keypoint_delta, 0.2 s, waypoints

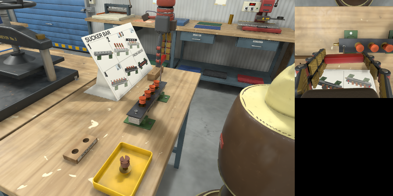R 69 269 756, 0 100 1, -34 1 -94, 88. Camera 445, 1 53 85, 100 -2 0

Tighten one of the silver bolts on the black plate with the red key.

R501493500472500493527500505
